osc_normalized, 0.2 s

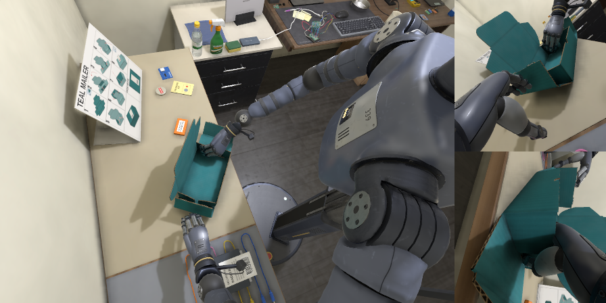R 464 -29 839, 67 19 -71, -20 98 7, 0, tips 16 41 123, 20 52 125, 4 52 124, -12 52 121, -28 53 109. L 353 292 898, 31 -27 -91, -57 72 -40, 81, tips 15 2 125, 21 -94 126, 4 -94 125, -12 -94 122, -28 -98 106. Base. Camera 313 380 1747, 6 -44 -90, -92 -38 12

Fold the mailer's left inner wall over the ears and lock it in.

[0.000, 0.000, 0.000, 0.000, 0.000, 0.000, 1.00, 0.000, 0.000, 0.000, 0.000, 0.000, 0.000, 0.000, 0.000, 0.000, 0.000, 0.000, 0.000, 0.000, 0.000, 0.000, 0.039, -0.072, -0.012, -0.017, -0.080, -0.083, -0.57, 0.000, -0.011, -0.001, -0.001, 0.012, 0.002, 0.000, 0.017, 0.000, 0.000, 0.016, 0.000, -0.001, 0.014, 0.005, 0.000, 0.000, 0.000]
